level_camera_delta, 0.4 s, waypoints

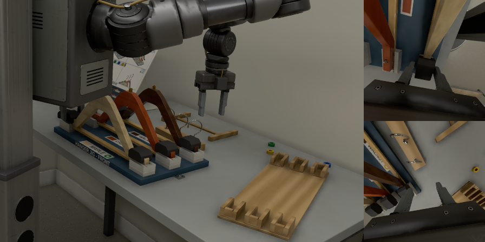R 125 396 1357, 0 100 0, 91 0 41, 58. L -307 471 1435, 0 100 0, -75 0 -67, 48. Base. Camera 1359, 3 30 95, 100 -9 0

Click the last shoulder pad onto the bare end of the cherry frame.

L499489499500500500510
